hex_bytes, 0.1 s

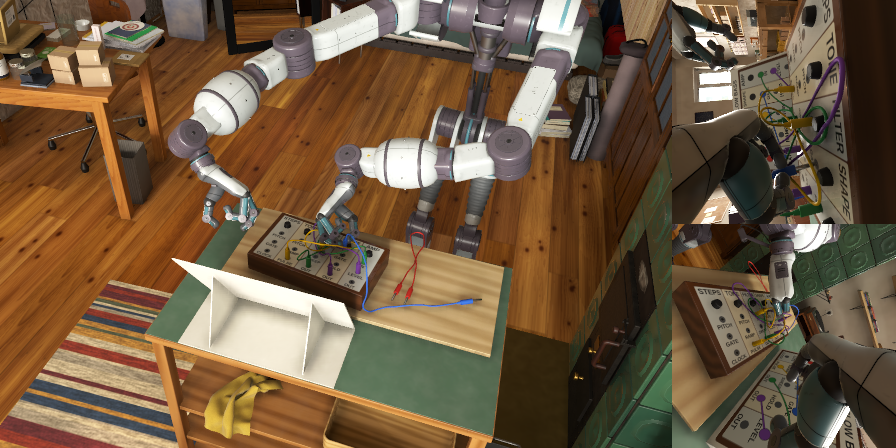R -236 1039 1169, -5 87 -50, 99 0 -12, 35, tips 23 20 140, 23 96 142, 9 54 93. L 75 1115 1197, 42 51 -75, 85 6 53, 0, tips 24 -43 133, 28 -69 136, 9 -56 78. Base. Camera 2044, 3 66 75, 100 -4 0

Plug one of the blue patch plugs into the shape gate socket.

800800800800800800B40800800800800800800800800800800800800800800800FFF7FC8258177FC7E4817800800800800800800
